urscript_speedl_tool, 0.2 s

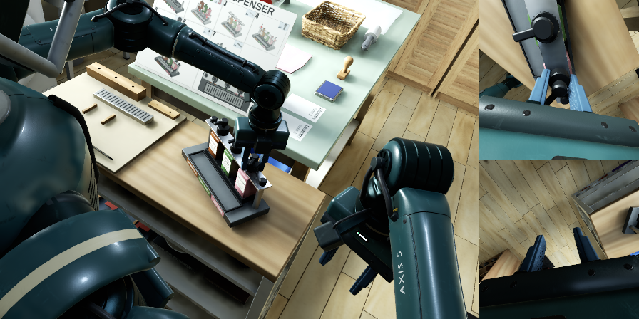R 225 461 279, 0 100 0, -66 0 75, 46. L 132 608 624, 1 100 1, 100 -1 9, 30. Base. Camera 1536, 11 69 72, 99 -16 0

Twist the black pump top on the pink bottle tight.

speedl(in_tool([0.000, 0.000, 0.000, 0.00, 0.00, 0.00]), a=5) # right
rq_move(149) # right
speedl(in_tool([0.004, 0.004, 0.002, -0.03, -0.02, 2.23]), a=5) # left
rq_move(255) # left
set_base([0.000, 0.000, 0.00])
